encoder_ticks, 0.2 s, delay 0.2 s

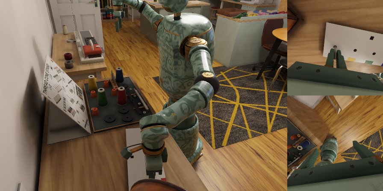R joints 164 76 -126 117 -118 138 -172, 360 -384 295, 0 0 -100, -34 -94 0, 110. L joints 89 74 -83 50 122 -103 -5, 438 683 74, 0 0 -100, -20 -98 0, 9. Torso joints 285. Base. Camera 581 1082 666, -23 -81 -54, -96 26 1
3915,2917,614,3384,707,3621,89,110,3056,2895,1103,2612,3438,880,1997,9,285,0,0,2048

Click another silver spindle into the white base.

3915,2917,614,3384,707,3621,89,110,3063,2895,1105,2611,3438,868,2002,22,285,0,0,2048
